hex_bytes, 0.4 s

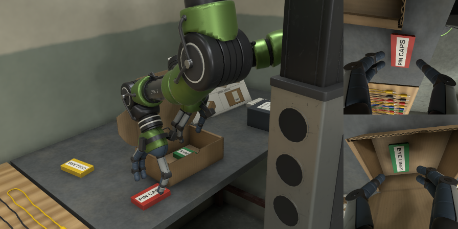R 29 479 1020, -17 97 15, -74 -2 -67, 67, tips 0 -43 145, 12 41 146, -12 41 147. L -84 520 817, -14 99 -5, 67 5 -74, 67, tips 0 43 145, 12 -42 147, -12 -42 147. Base. Camera 575, -2 38 93, 100 5 0

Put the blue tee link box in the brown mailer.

7534CB5E27EF88C93A51580079080080088080080088080061E55D80389477762550F80087C800800792800800785800800800800
